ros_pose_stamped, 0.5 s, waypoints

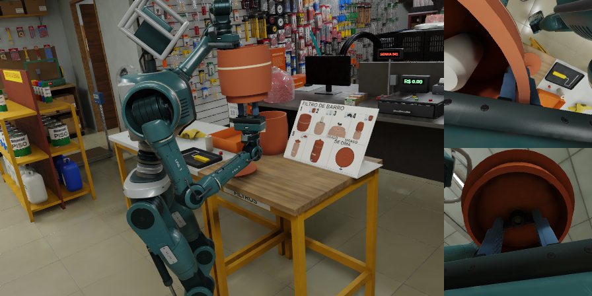R 360 -28 406, -1 1 100, 85 -52 1, 45. L 292 31 510, -5 3 -100, -78 63 6, 8. Base. Camera 288 -1309 643, -3 95 -31, 99 -1 -11
right_pose: {position: {x: 0.3604, y: -0.0276, z: 0.4056}, orientation: {x: 0.001, y: -0.005, z: -0.873, w: 0.487}}
right_gripper: {position: 0.0448}
left_pose: {position: {x: 0.2923, y: 0.0309, z: 0.5098}, orientation: {x: 0.430, y: -0.902, z: -0.025, w: 0.014}}
left_gripper: {position: 0.0083}
base: {forward: 0.0000, left: 0.0000, turn_left: 0.000}

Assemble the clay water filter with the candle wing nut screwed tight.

right_pose: {position: {x: 0.3603, y: -0.0289, z: 0.4093}, orientation: {x: -0.001, y: -0.003, z: -0.796, w: 0.605}}
right_gripper: {position: 0.0351}
left_pose: {position: {x: 0.2920, y: 0.0306, z: 0.5158}, orientation: {x: 0.430, y: -0.903, z: -0.001, w: 0.005}}
left_gripper: {position: 0.0001}
base: {forward: -0.0001, left: 0.0001, turn_left: 0.000}
